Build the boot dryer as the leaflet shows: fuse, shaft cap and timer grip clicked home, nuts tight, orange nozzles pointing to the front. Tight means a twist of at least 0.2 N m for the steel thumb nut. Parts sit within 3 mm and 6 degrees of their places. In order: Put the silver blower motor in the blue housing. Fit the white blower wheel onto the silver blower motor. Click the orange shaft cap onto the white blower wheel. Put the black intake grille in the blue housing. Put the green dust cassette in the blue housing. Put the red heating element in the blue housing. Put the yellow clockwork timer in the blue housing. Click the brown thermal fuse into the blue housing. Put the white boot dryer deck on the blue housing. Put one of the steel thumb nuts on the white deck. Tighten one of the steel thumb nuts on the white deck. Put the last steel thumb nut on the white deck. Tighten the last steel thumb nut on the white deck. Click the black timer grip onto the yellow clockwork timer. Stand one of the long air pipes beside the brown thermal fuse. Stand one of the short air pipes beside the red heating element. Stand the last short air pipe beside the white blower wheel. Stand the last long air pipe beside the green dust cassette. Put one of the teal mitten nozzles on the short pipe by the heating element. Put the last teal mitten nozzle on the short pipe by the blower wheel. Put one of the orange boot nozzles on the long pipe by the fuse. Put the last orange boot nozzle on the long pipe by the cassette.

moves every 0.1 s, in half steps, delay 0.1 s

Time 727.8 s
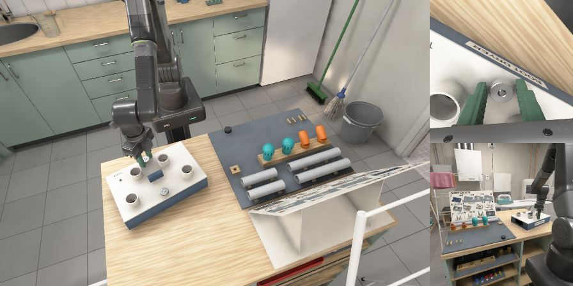C548 R432685399500600500529500596035e445557459

R501500502500388500500
R499500502500388500500
R499498502499390502500
R499498502498390501500
R501498502500388500500
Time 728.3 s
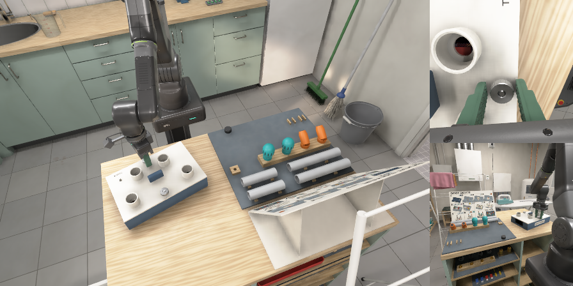C548 R432685399500600500433500574035e445557459

R501500502500396500500
R502500501500436500500
R499498502500476500500
hold
R499498502500500500477
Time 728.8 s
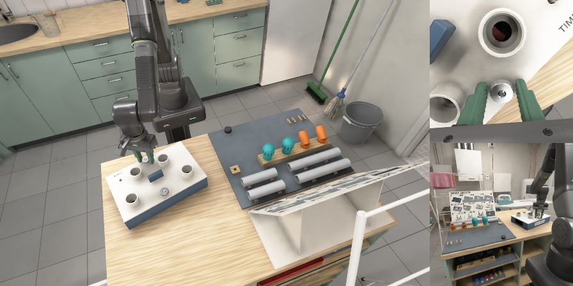C548 R432685399500600500403500523035e445557459

hold
hold
hold
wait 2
R501500502500544500500
R501500502498588499500
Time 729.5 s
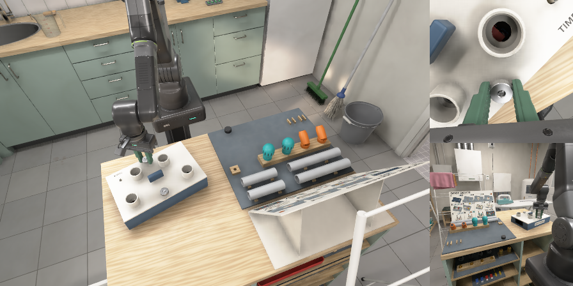C548 R432685399500600500403500523026e445557459

R501500502498604499500
R501500502500604500500
R502500501501606498500
R502500501501606498500
R502500501498606499500
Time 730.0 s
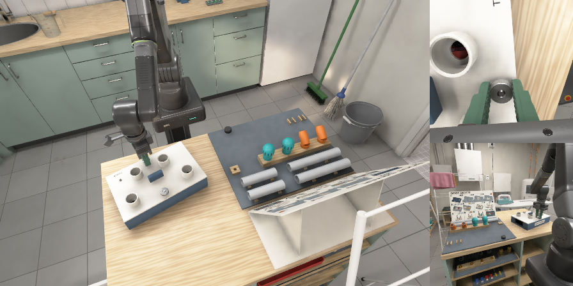C548 R432685399500600500458500591026e445557459

R502500501498600499500
R502500501500576500500
R502500501500550500500
R502500501498538499500
R502500501498534499500
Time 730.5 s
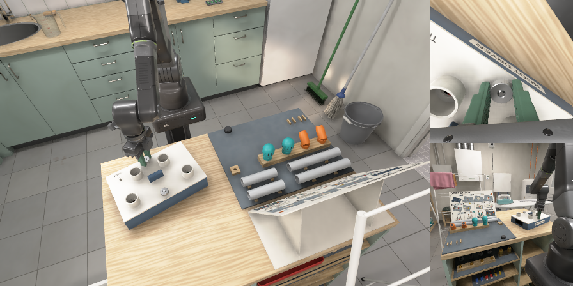C548 R432685399500600500533500594026e445557459

R502500501500534500500
R502500499500534500500
R502500499498534499500
R502500499498534499500
R502500499498534499500
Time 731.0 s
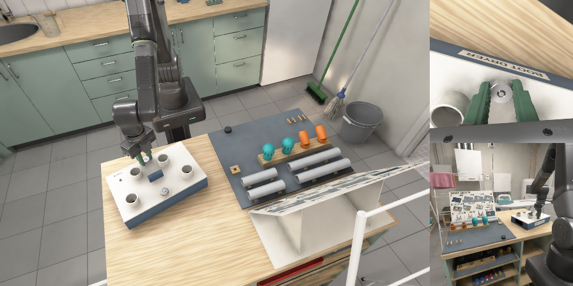C548 R432685399500600500561500579026e445557459

R502500499500534500500
R502500499500536500500
R502500499498540499500
R502500499498562499500
R502500499498588499500
